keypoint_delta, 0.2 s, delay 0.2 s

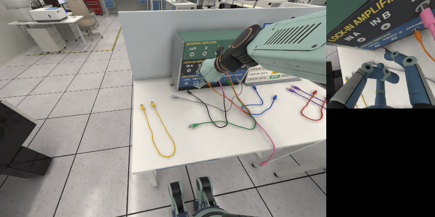R 162 299 450, -26 77 59, 61 60 -52, 27, tips 0 29 108, 15 9 146, -15 9 146. Base. Head -9 49. Camera 1276, 0 75 66, 100 0 0

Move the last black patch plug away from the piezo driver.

R489561499497504493496497501t500500501i500500500m500500500 B500500500 E499500
